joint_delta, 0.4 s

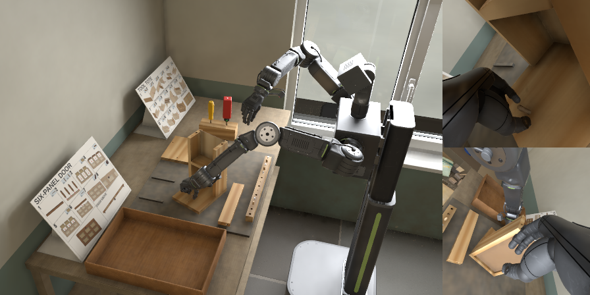R joints 126 27 -103 103 109 -43 6, 479 53 1141, 18 7 -98, 35 93 13, 22, tips 12 22 105, 20 57 105, 5 56 105, -9 33 55, -18 32 50. L joints 106 -2 147 64 -87 -51 -105, 665 274 872, 5 -2 -100, -82 58 -5, 14, tips 13 -21 104, 13 -58 105, 5 -36 61, -8 -35 53, -18 -33 48. Torso joints 681. Base. Camera 176 1598 2134, 21 -78 -58, -96 -27 2

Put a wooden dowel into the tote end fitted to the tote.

R500500500500500500500499t500501500i500501499m500500500r500500500l500500500 L519492489516490490511499t500500500i500500500m500500501r500500501l500500501 B500500500
